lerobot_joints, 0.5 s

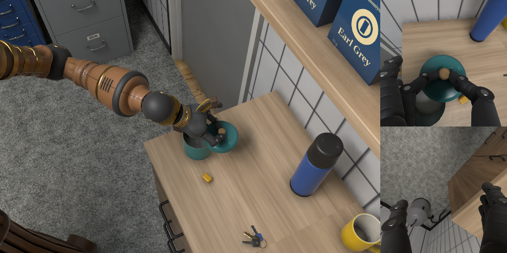R joints 53 0 62 0 -115 -90, 699 -237 235, 0 0 -100, 0 100 0, 126, tips 0 -75 145, 23 74 147, 0 74 147, -23 74 147. L joints -5 42 111 11 -70 139, 550 498 146, 59 36 -72, 52 -85 0, 14, tips 0 18 144, 23 -78 145, 0 -14 146, -23 -84 143. Torso joints 908. Camera 660 -32 1057, -18 48 -86, 94 34 0
{"right_j1.pos": 53.3, "right_j2.pos": 0.0, "right_j3.pos": 61.8, "right_j4.pos": 0.0, "right_j5.pos": -115.1, "right_j6.pos": -90.0, "right_grip.pos": 100, "right_thumb_x.pos": 0.0, "right_thumb_y.pos": -75.3, "right_thumb_z.pos": 145.1, "right_index_x.pos": 23.0, "right_index_y.pos": 73.6, "right_index_z.pos": 146.7, "right_middle_x.pos": 0.0, "right_middle_y.pos": 73.6, "right_middle_z.pos": 146.7, "right_ring_x.pos": -23.0, "right_ring_y.pos": 73.6, "right_ring_z.pos": 146.7, "left_j1.pos": -5.2, "left_j2.pos": 42.4, "left_j3.pos": 111.3, "left_j4.pos": 11.1, "left_j5.pos": -69.9, "left_j6.pos": 139.0, "left_grip.pos": 11, "left_thumb_x.pos": 0.0, "left_thumb_y.pos": 17.6, "left_thumb_z.pos": 144.2, "left_index_x.pos": 23.0, "left_index_y.pos": -77.5, "left_index_z.pos": 145.3, "left_middle_x.pos": 0.0, "left_middle_y.pos": -14.1, "left_middle_z.pos": 146.1, "left_ring_x.pos": -23.0, "left_ring_y.pos": -83.6, "left_ring_z.pos": 143.3, "t1.pos": 908.3}

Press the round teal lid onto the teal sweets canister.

{"right_j1.pos": 53.1, "right_j2.pos": 0.0, "right_j3.pos": 62.1, "right_j4.pos": 0.0, "right_j5.pos": -115.3, "right_j6.pos": -90.0, "right_grip.pos": 100, "right_thumb_x.pos": 0.0, "right_thumb_y.pos": -75.3, "right_thumb_z.pos": 145.1, "right_index_x.pos": 23.0, "right_index_y.pos": 73.6, "right_index_z.pos": 146.8, "right_middle_x.pos": 0.0, "right_middle_y.pos": 73.6, "right_middle_z.pos": 146.8, "right_ring_x.pos": -23.0, "right_ring_y.pos": 73.6, "right_ring_z.pos": 146.8, "left_j1.pos": -10.8, "left_j2.pos": 47.8, "left_j3.pos": 115.1, "left_j4.pos": 12.6, "left_j5.pos": -68.5, "left_j6.pos": 145.1, "left_grip.pos": 0, "left_thumb_x.pos": 0.0, "left_thumb_y.pos": -4.7, "left_thumb_z.pos": 133.7, "left_index_x.pos": 23.0, "left_index_y.pos": -77.2, "left_index_z.pos": 145.5, "left_middle_x.pos": 0.0, "left_middle_y.pos": 19.6, "left_middle_z.pos": 127.2, "left_ring_x.pos": -23.0, "left_ring_y.pos": -88.3, "left_ring_z.pos": 140.2, "t1.pos": 908.4}
